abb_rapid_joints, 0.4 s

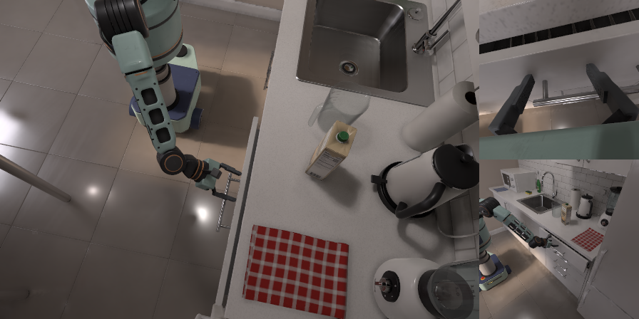R joints -26 76 7 58 76 45 58, 639 535 837, 0 84 -54, 100 0 0, 80. Torso joints 171. Camera 931 539 1749, -39 -1 -92, -19 98 7
MoveAbsJ [-26.0,76.4,6.6,58.4,76.3,44.7,57.8], vmax, fine, tool0;
g_MoveTo 79.8;
Set_torso [171.1];

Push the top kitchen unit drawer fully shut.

MoveAbsJ [-30.5,80.8,5.5,48.1,74.1,44.2,66.0], vmax, fine, tool0;
g_MoveTo 80.0;
